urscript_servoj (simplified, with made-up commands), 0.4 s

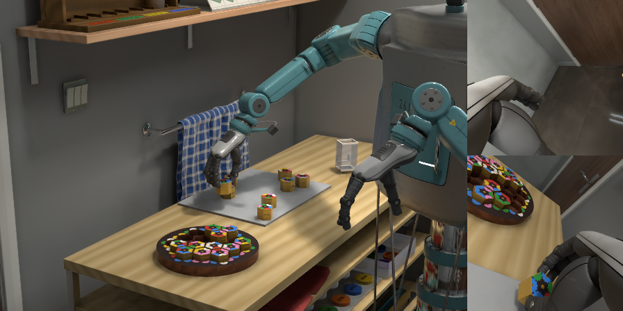R joints -51 70 25 101 81 -23 -14, 338 -512 86, 2 0 -100, 99 16 2, 32, tips 15 24 124, 21 71 125, 4 71 125. L joints 31 39 -26 139 29 -107 47, 413 216 258, 0 0 -100, -100 0 0, 96, tips 15 12 123, 21 -106 124, 4 -106 125. Torso joints 348. Base. Camera 1230 1255 767, -44 -85 -29, -89 46 0
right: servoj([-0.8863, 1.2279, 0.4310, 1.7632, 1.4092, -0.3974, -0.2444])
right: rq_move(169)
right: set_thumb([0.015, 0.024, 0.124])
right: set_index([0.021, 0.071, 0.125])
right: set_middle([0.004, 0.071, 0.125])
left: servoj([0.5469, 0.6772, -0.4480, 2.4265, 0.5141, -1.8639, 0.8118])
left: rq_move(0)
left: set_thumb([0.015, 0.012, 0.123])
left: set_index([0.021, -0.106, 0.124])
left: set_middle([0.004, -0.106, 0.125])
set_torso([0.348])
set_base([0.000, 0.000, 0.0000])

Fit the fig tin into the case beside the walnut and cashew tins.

right: servoj([-0.6542, 1.2572, 0.2734, 1.9372, 1.0838, -0.5404, 0.1038])
right: rq_move(208)
right: set_thumb([0.016, 0.037, 0.122])
right: set_index([0.020, 0.061, 0.123])
right: set_middle([0.004, 0.068, 0.124])
left: servoj([0.5497, 0.6767, -0.4470, 2.4287, 0.5159, -1.8674, 0.8125])
set_base([0.000, 0.000, 0.0005])
